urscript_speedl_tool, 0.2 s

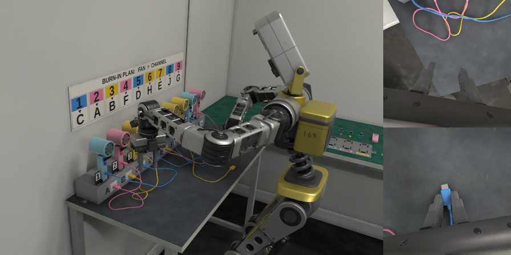R 243 793 1609, 11 87 48, 98 0 -21, 16. L -118 626 1125, -1 100 0, 88 1 48, 42. Base. Camera 808, 2 39 92, 100 -6 0

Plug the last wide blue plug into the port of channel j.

speedl(in_tool([0.037, -0.003, -0.077, 0.02, 0.00, -0.04]), a=5) # right
rq_move(254) # right
speedl(in_tool([0.000, 0.000, 0.000, 0.00, 0.00, 0.00]), a=5) # left
rq_move(157) # left
set_base([0.000, 0.000, 0.00])
